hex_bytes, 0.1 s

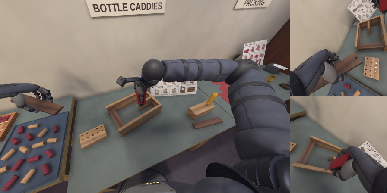R -28 369 343, -1 100 -7, -35 6 93, 36, tips 16 22 124, 21 74 125, 4 72 125, -12 69 122, -27 68 109. L -439 327 257, 0 100 0, -29 0 -96, 40, tips 15 -19 124, 21 -74 125, 4 -74 126, -13 -74 122, -28 -69 109. Base. Head -12 47. Camera 651, 0 73 68, 100 0 0

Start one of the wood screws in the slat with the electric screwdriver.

9248178167F47EB732C7D800800800800800800800800800800800800800800800800800800800800800BDC800800800800800800800800800800800800800800800800800800800800
